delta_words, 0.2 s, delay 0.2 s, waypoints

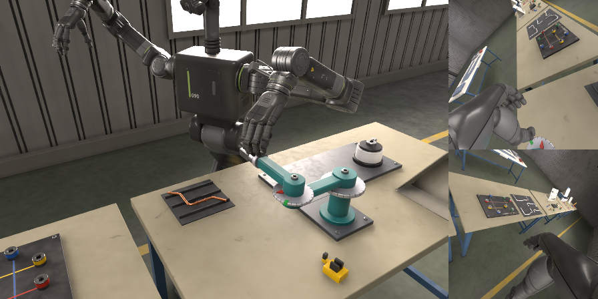R -538 265 1264, 0 100 0, -47 0 -88, 96, tips 15 -12 123, 21 106 124, 4 106 125, -13 107 122, -28 104 102. L 83 407 765, 2 100 -2, 68 0 73, 48, tips 15 -16 125, 21 -78 125, 4 -79 125, -12 -79 122, -28 -81 109. Base. Camera 731, 0 48 88, 100 1 0

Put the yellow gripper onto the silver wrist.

R right 0 tipaway 0 L right 104 down 46 near 65 cw 2 open 1t500500500i500500500m500500500r500500500 B500500499
